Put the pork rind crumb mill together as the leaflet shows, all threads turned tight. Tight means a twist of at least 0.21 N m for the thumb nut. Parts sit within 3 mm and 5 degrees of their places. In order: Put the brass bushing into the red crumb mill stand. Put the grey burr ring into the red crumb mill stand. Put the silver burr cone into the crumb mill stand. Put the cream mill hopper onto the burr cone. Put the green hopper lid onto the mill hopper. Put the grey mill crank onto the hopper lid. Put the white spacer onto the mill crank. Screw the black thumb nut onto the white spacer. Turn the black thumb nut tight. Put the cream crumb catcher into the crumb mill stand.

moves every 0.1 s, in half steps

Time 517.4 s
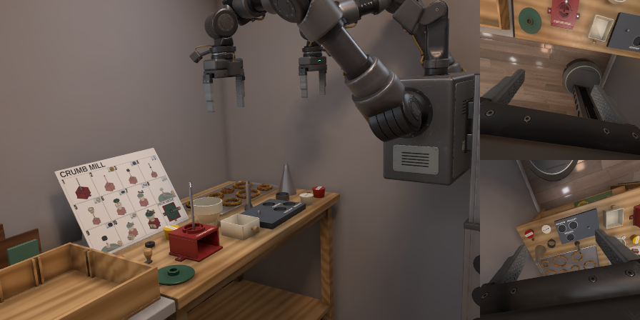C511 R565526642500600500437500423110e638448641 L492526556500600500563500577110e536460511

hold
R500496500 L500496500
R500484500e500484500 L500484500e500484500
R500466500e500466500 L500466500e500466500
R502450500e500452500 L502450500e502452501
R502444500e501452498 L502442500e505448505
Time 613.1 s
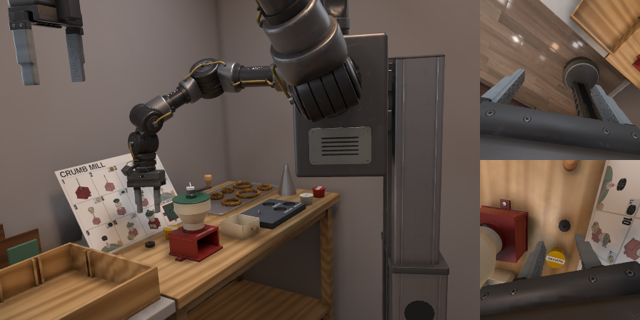C511 R424608591500600493404502527049e478505614 L433501424500600500520500598110e493435405

R487582507522520497500
R495552503510508500500
R501526504504502501500
hold
hold
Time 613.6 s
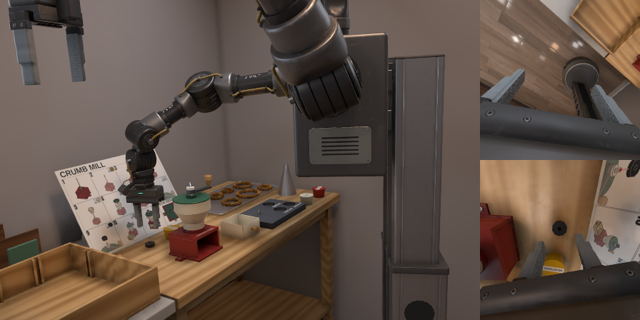C511 R423617592501600500405500533049e474515605 L433500424500600500520500598110e493435405

hold
hold
R500512498
R500526498
R501548496500498500500
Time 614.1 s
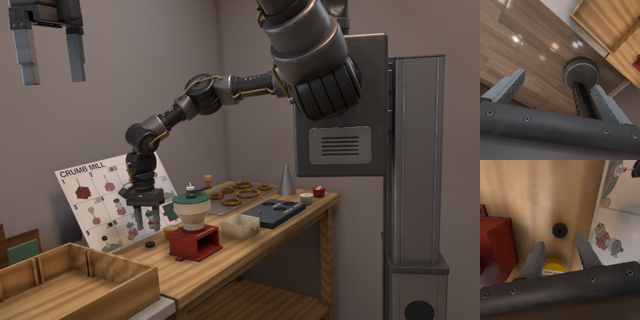C511 R423621592501600500405501533049e474517604 L433500424500600500520500598110e493435405

R499558496
R499562496500498502500e502558481
R498552499e507558486
R500538500
R500522502
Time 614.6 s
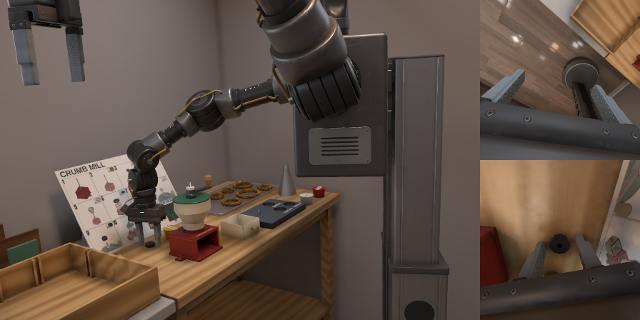C511 R423633591500600500405500531049e475529600 L433500424500600500520500598110e493435405

hold
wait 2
R500500500
hold
R502500500500500498460
R502500500500500498460
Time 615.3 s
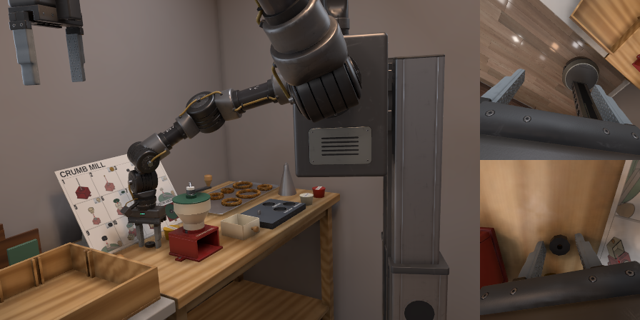C511 R423634591500600500405500531049e475530599 L433500424500600500520500598110e493435405

R500500500500500500460
R500500500500500500460
R500500500500500500468
hold
R500494500
R500486500
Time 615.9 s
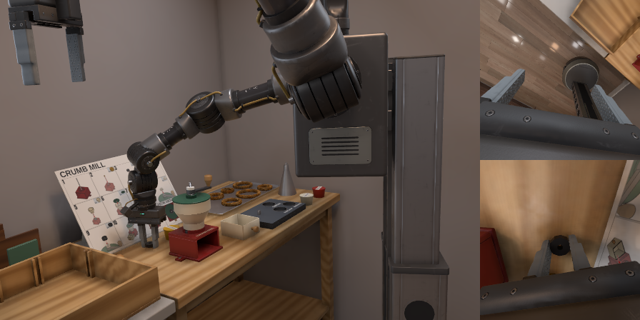C511 R423634591500600500405500531030e475530599 L433501424500600500520500598110e493435405

R500468500500498500500
R504448499500494500500
R508422498498484500500
R518404496498472500500
R523388493498462499500
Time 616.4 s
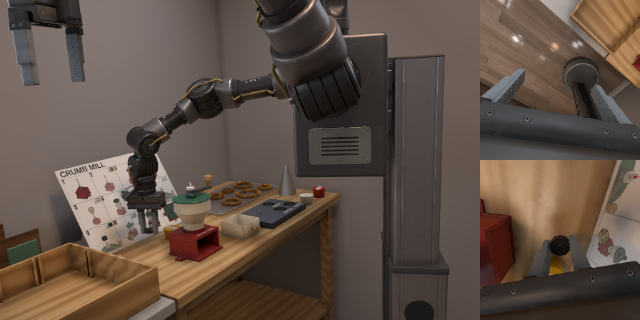C511 R424620591500600500402500522030e475518607 L432501424500600500520500598110e493435405

R526378490498454499500
R534378488500448498500
R544382485500446498500
R559396480500446498500
R578412473500448498500
